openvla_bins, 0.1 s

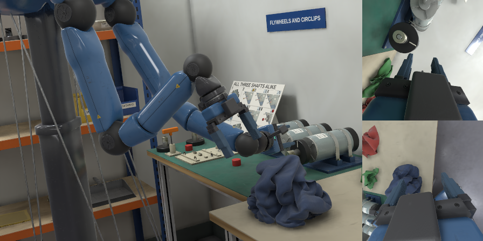R 155 59 1270, 50 86 -1, -73 42 -53, 94. L 369 53 1736, 72 -10 69, -26 -96 13, 50. Camera 562, -11 -98 -18

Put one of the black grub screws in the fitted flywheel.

128 128 128 128 128 128 255 128 128 128 128 128 128 135
